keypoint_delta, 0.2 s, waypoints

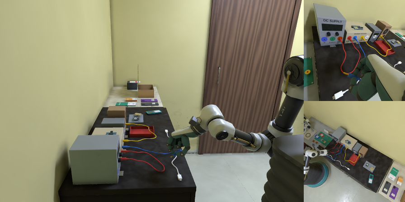R 101 460 732, -22 95 -24, -74 0 67, 0, tips 18 36 106, 19 56 108, 7 45 64, -10 43 57, -22 41 52. Base. Camera 538, 0 30 96, 100 -1 0

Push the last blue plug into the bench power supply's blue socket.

R465495477492503514499503521t500506497i501494497m500499499r500500500l500500500 B500500500
